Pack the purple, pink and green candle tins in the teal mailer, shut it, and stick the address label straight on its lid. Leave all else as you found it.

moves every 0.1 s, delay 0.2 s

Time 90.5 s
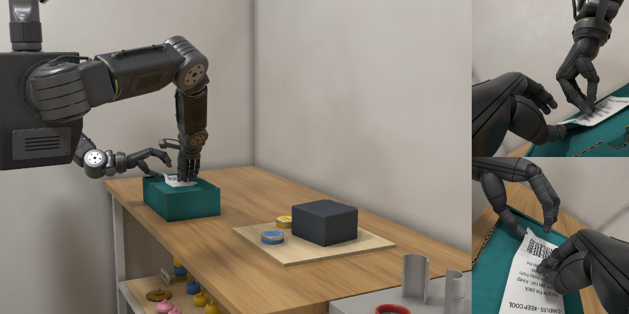C511 R458594665488598513490486599000t512541599i522541605m503538604r489542602l476544592e470508578 L446589673580559510445579474025t514480604i517443606m503442606r490442602l477440592e343537685

R485508487
R492505491t495495502
R499498490i501502501
R503493487t495495501
R506497483
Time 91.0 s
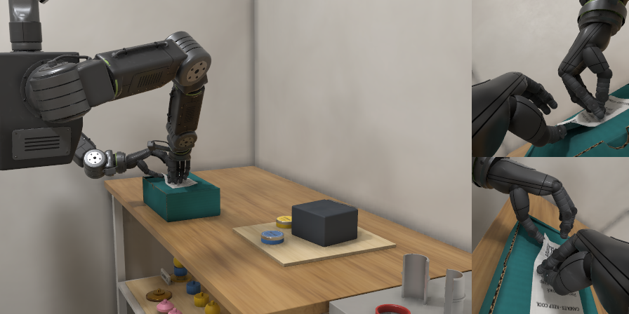C511 R453595660489598513490485598000t512540600i521540605m503537603r489542602l476544592e471507577 L446589673580559510445579474025t513480604i517443606m503442606r490442602l477440592e343537685

R507504482
R505508486 Lt499499501
R502507493m500503501
hold
Lt499498500
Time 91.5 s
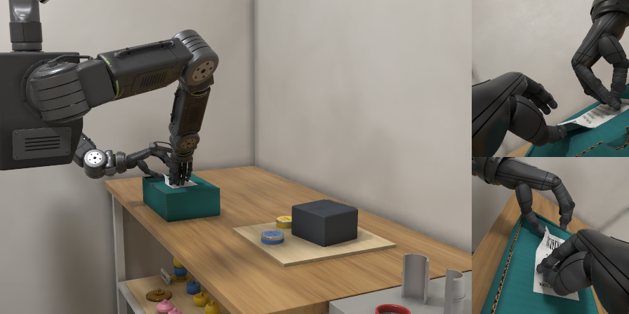C511 R455595655488598514490485598000t512540599i522542605m503538603r489543602l476544592e476506572 L446589673580559510445580474025t513480605i517443606m503442606r490442602l477440592e343537685

hold
R500505497
Lt500499499
hold
Ri500499500 L499499500t500500499
